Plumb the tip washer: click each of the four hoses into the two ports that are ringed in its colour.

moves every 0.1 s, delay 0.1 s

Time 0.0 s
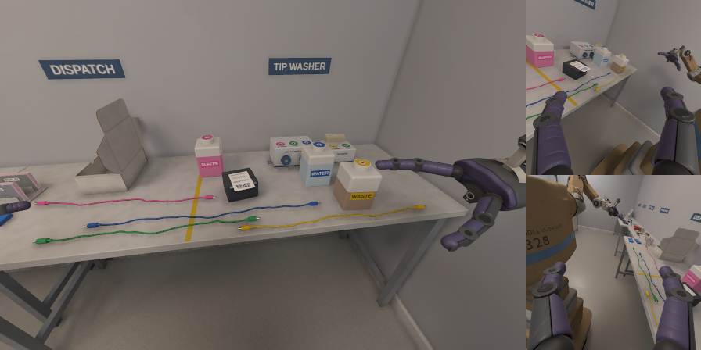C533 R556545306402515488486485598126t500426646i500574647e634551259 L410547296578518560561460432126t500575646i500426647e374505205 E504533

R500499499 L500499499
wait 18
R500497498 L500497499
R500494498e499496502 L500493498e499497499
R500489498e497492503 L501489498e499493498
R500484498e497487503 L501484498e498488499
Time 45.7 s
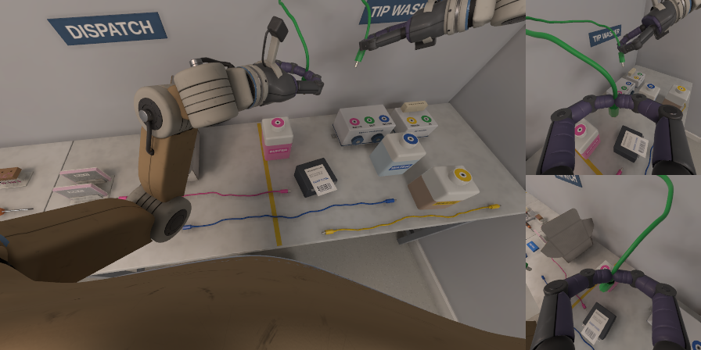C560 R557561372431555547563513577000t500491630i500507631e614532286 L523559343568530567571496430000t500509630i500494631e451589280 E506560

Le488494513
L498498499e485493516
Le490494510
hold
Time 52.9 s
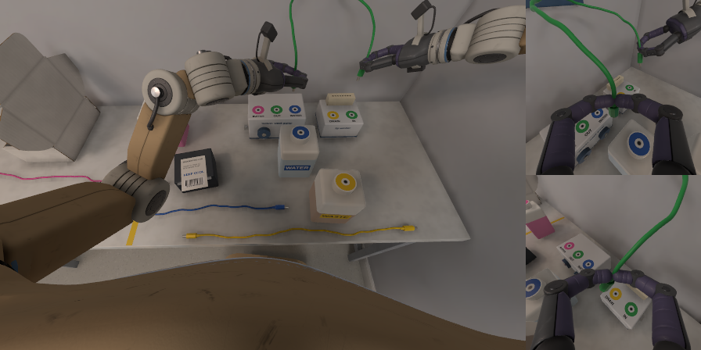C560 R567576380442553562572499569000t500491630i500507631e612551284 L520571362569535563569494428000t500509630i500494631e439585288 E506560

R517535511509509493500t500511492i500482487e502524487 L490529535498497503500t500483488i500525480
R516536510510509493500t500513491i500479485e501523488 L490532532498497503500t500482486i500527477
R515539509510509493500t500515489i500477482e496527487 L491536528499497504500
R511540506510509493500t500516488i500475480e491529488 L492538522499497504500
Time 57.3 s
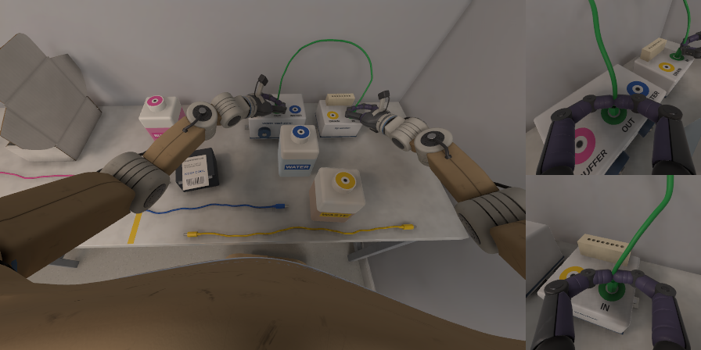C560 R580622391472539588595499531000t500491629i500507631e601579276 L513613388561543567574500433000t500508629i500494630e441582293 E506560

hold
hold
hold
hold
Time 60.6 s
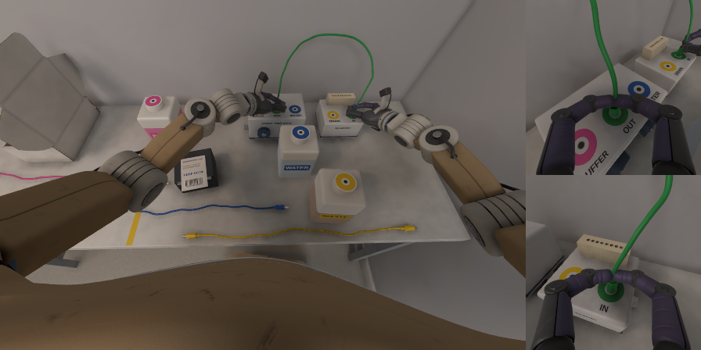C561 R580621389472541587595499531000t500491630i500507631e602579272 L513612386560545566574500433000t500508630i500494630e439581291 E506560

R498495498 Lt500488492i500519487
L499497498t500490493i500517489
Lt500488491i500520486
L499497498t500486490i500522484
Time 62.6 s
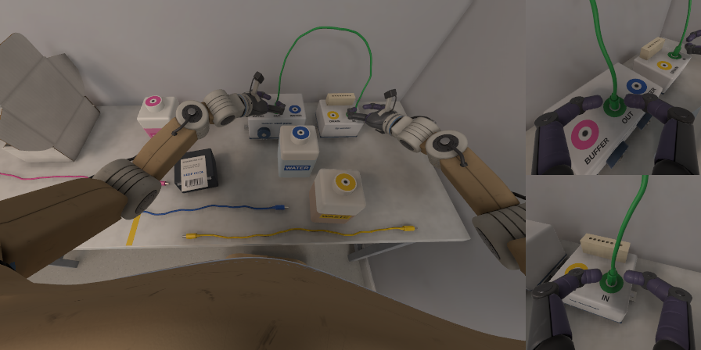C561 R581618383473541587595499530027t500477630i500521630e606580268 L509609382559545567574500433026t500522630i500479630e435584289 E506560

R483473480494502497500 L471463503497495503500
R474472488493503497500 L473461513497494503500
R468470495494504497500 L476459520497494503500
R466470497494504496500 L478460521497494503500e502471525
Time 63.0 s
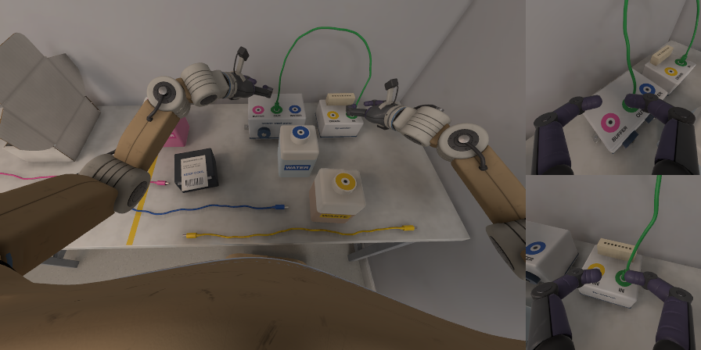C560 R574607377478549584597498526028t500477630i500522630e610580264 L498594385553550569579501439027t500522630i500478630e430583291 E506560

R465469497494503496500e482490527 L479459522497493503500
R464468496494503496500 L478458521497493503500
R469474496495503496500e472495525 L482464516497495503500
R475478496496503497500e469500519 L485470512498496503500
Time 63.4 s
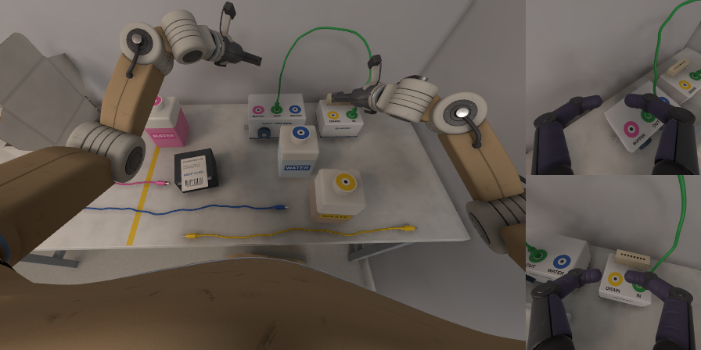C560 R560595375486557581597494522028t500477630i500522630e603578273 L489578394544555571584502446027t500522630i500478630e431571300 E506560

R482484497497503498500e472501514 L488477508499496502500
R488488497e480500509 L491484505500497501500
R494494497499501499500e490500505 L496492502
Re496499502 L499496499
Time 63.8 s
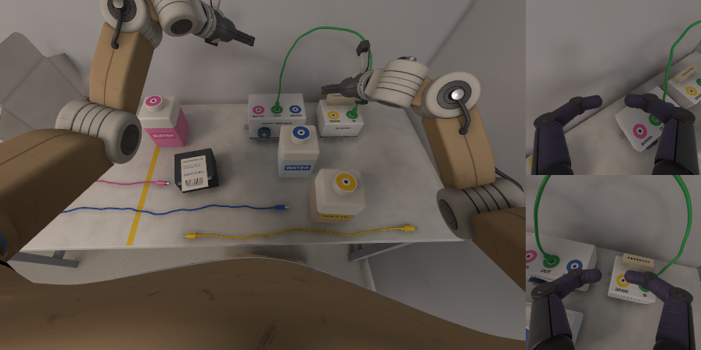C561 R554590374490560579598492519028t500477630i500522630e593578278 L484570398539557572587503450027t500522630i500478630e433562305 E506560

R500498499
L500498498
hold
R499494499e489504497 L500493498e507497499
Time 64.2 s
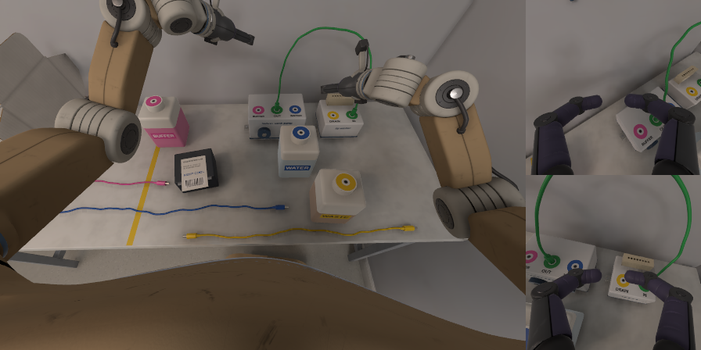C560 R554590374490560579598492518028t500477630i500522630e591578279 L484570398539557572587503450027t500522630i500478630e433562305 E506560

R499485499e477504492 L500485498e515494496
R500477498e472498490 L499477498e519488494
R500472497e473491491 L499472498e519483495
R500472497e476487493 L500472498e518481495
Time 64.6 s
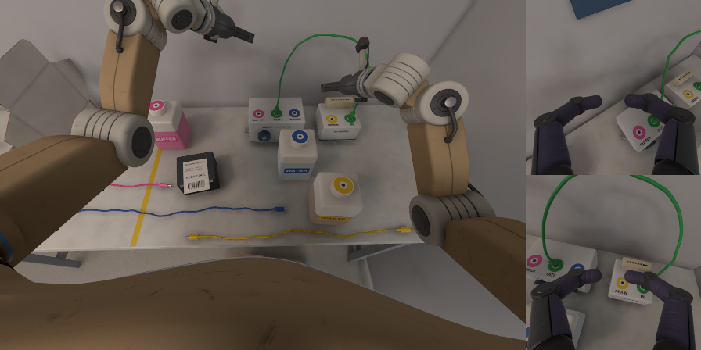C561 R553589375490560579598492519028t500477630i500522630e583585276 L484569398540557572587503450027t500522630i500478630e438566304 E506560

R500474498e483484495 L500475498e515481495
R500476499e487482495 L500476498e514481495
R501480499e489483495 L499481498e512483494
R500486499e489486494 L499487498500499500500e512487494
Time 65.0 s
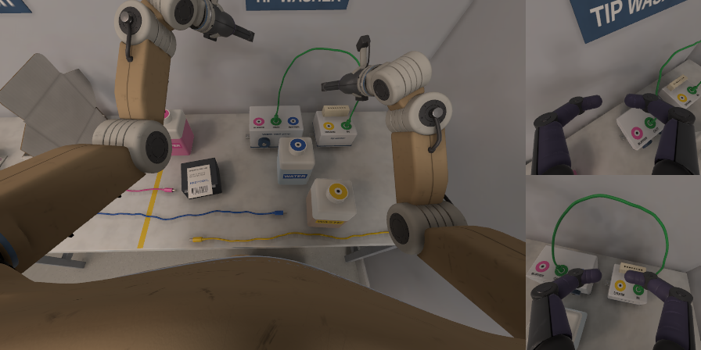C560 R553588375490560579598492519028t500477630i500522630e574589273 L484568398540557572587503450027t500522630i500478630e445568301 E506560

Re492493496 L500494498e510494495
R500499498 Le505498499
hold
hold
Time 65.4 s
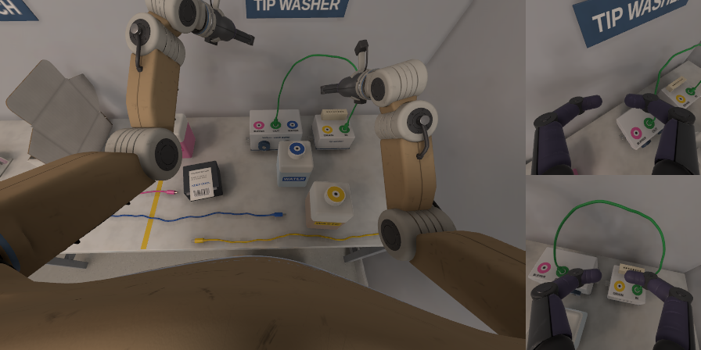C560 R553590375490560579598492519028t500477630i500522630e570589271 L484570399539557572587503450027t500522630i500478630e449569299 E506560

hold
B500502500
B499509501
B497521502
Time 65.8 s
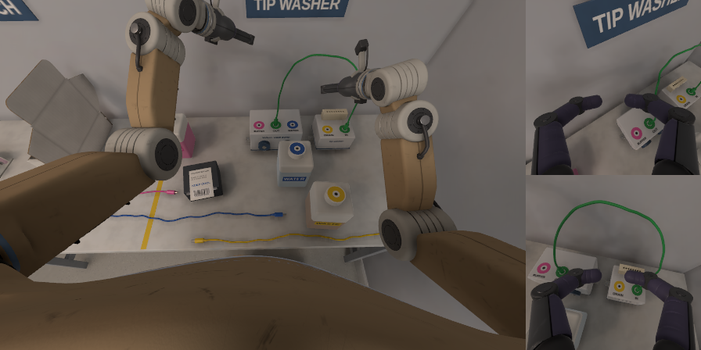C560 R553590375490560579598492518028t500477630i500522630e569589271 L484570399539557572587503451027t500522630i500478630e448569299 E506560

L496498498500500500500 B495534503
B493546505
B492554506
B491558506
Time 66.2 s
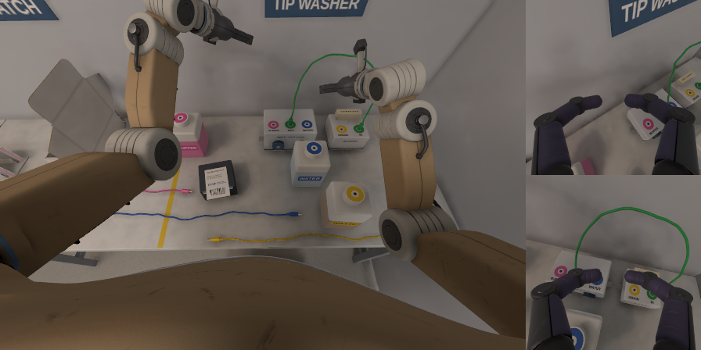C561 R552590375490560579598492519028t500477630i500522630e572589271 L483570398539557572587503451027t500522630i500478630e451569299 E506560

B491561506
B491560506
B491556506
L499499499 B493548505
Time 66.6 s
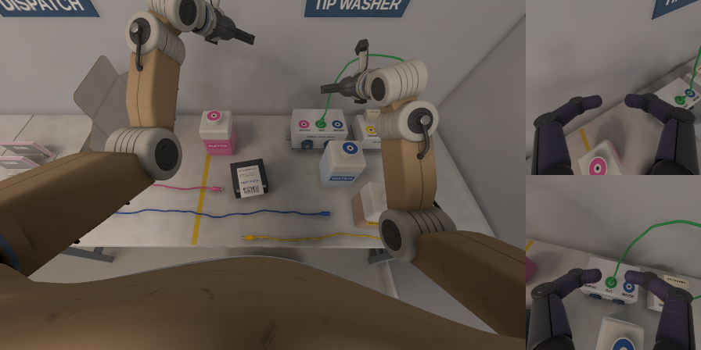C560 R554590375490560579598492518028t500477630i500522630e573589271 L484570398539557572587503451027t500522630i500478630e453569299 E506560

B494539504
B496528503
B498515502
B499508501
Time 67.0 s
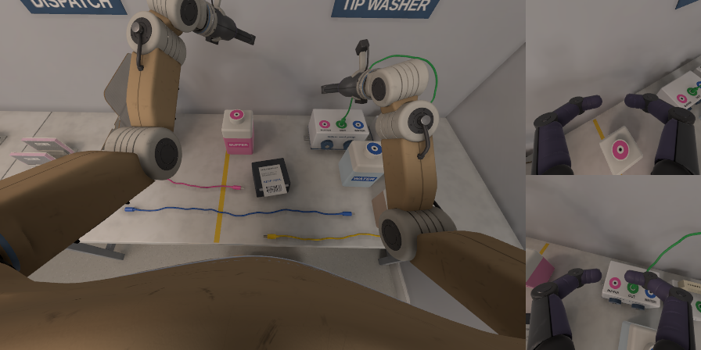C560 R554590375490560579598491518028t500477630i500522630e572589271 L485570399539557572587503451027t500522630i500478630e452569299 E506560

B499514500
B500527500
B500540500
B499551500
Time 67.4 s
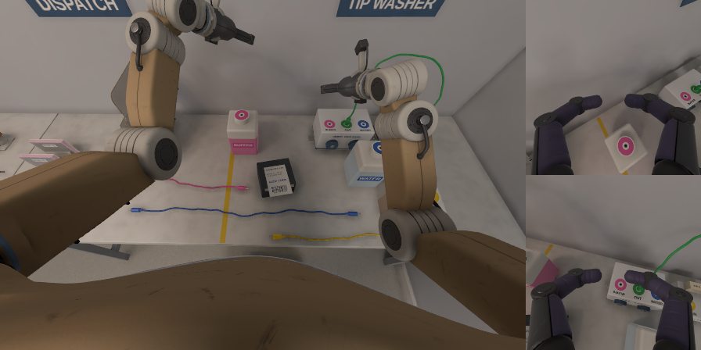C560 R552590375490560579598492519028t500477630i500522630e570589271 L484570399538557572587504451027t500522630i500478630e449569299 E506560

B499558501
B499563501
B499563501
B499560500
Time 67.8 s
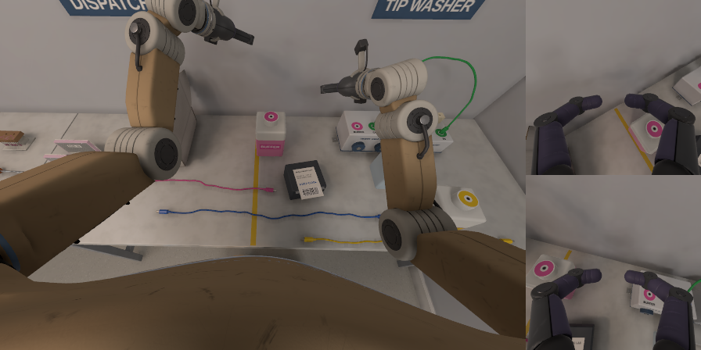C560 R554590375490560579598492518028t500477630i500522630e574589271 L484570399539557572587503451027t500522630i500478630e453569299 E506560

B499556501
B499545501
B499534501
B499520500
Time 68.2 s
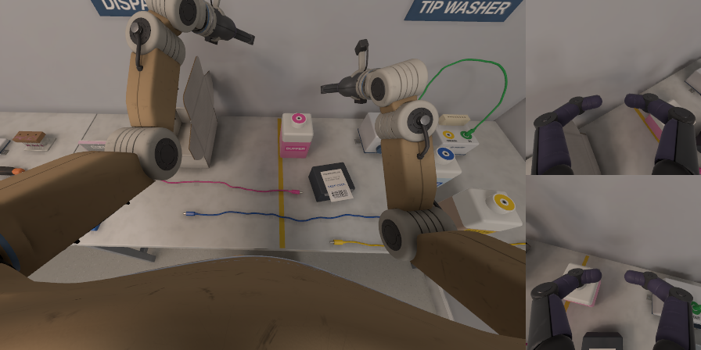C561 R554590375491560579598491518028t500477630i500522630e572589271 L485570399539557572587503451027t500522630i500478630e451569299 E506560

B500510500
B501511499
B502522498
B502536497
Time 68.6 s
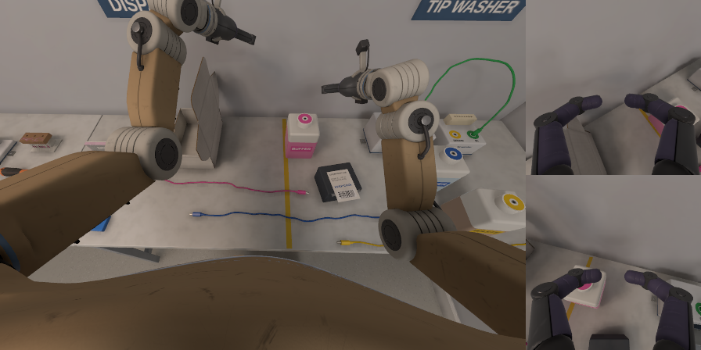C560 R553590375490560579598492518028t500477630i500522630e567589271 L484570399538557572587504451027t500522630i500478630e447569299 E506560

B503547496
B504556495
B505561495
B505564495
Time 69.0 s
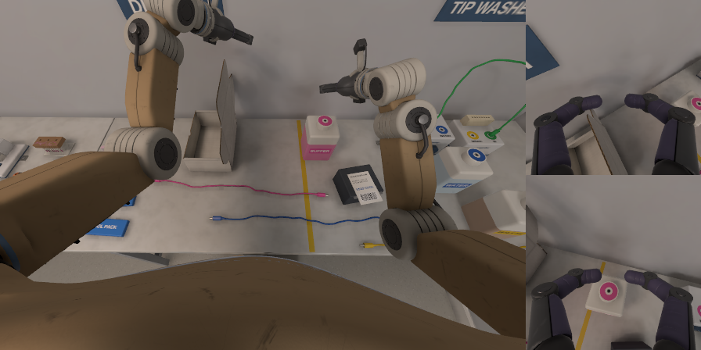C560 R553590375490560579598492519028t500477630i500522630e573589271 L484570399539557572587503451027t500522630i500478630e452569299 E506560

B504560495
B504556496
B504549497
B503538497
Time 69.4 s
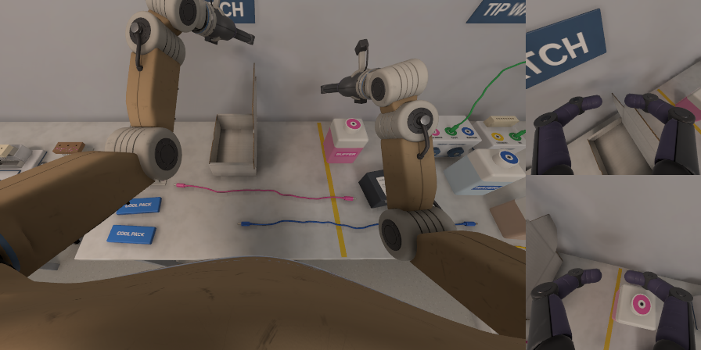C560 R554590375490560579598492518028t500477630i500522630e573589271 L485570399539557572587503451027t500522630i500478630e452569299 E506560

B501525498
hold
hold
hold
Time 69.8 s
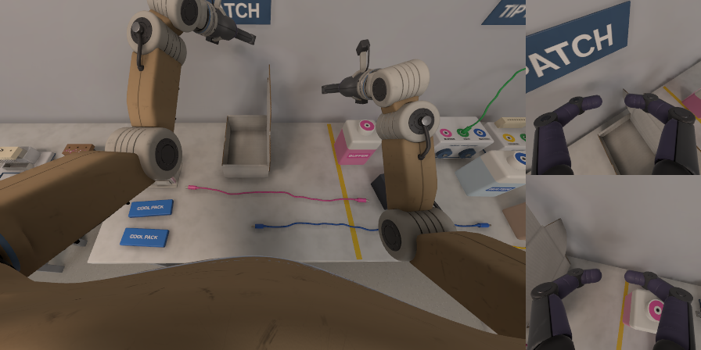C561 R555590374490560579598492518028t500477630i500522630e572589270 L485570398539557572587503451027t500522630i500478630e451569299 E506560

hold
hold
hold
hold
